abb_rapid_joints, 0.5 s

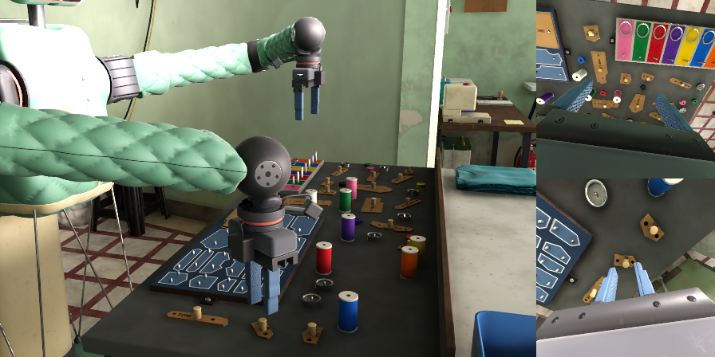R joints 99 53 -107 93 -86 79 -22, 837 -365 854, 0 0 -100, 88 -47 0, 30. L joints 101 67 -88 120 100 -98 53, 643 353 1028, 0 0 -100, 0 100 0, 110. Torso joints 563. Camera 1152 -1035 1250, -40 88 -27, 91 41 -1
T_ROB_R: MoveAbsJ [98.6,52.5,-106.8,93.3,-85.6,79.3,-22.3], vmax, fine, tool0;
T_ROB_R: g_MoveTo 30.4;
T_ROB_L: MoveAbsJ [101.4,67.2,-88.1,119.7,99.7,-98.3,53.3], vmax, fine, tool0;
T_ROB_L: g_MoveTo 110.0;
Set_torso [562.9];

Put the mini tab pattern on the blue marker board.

T_ROB_R: MoveAbsJ [96.5,52.2,-107.2,92.9,-86.9,77.4,-22.1], vmax, fine, tool0;
T_ROB_R: g_MoveTo 0.4;
T_ROB_L: MoveAbsJ [101.4,67.2,-88.1,119.8,99.7,-98.3,53.3], vmax, fine, tool0;
